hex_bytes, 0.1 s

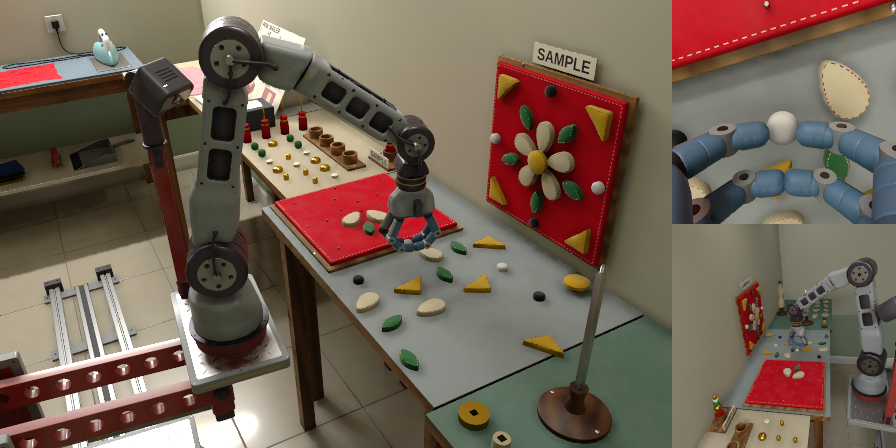R 125 704 1112, 0 100 -1, 98 0 21, 17, tips 19 -17 131, 18 16 131, -18 6 126, -18 -6 126. Base. Camera 756, -3 50 87, 100 5 0

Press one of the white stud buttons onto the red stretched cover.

9167E4806800800800FAB800800800800800800800800800800800800800800800
